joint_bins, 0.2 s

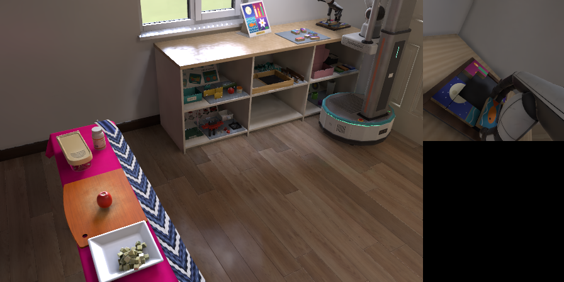R joints -2 29 101 -64 73 89, 609 -119 67, -12 -1 -99, 9 -100 0, 75, tips 21 18 176, 34 113 178, 9 114 178, -14 60 80, -31 59 72. Torso joints 486. Base. Camera -2009 2561 1005, 74 -39 -54, -46 -89 1

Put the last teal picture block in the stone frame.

128 130 127 128 129 127 112 128 128 128 128 128 128 128 128 128 128 128 128 128 128 128 128 128 128 128
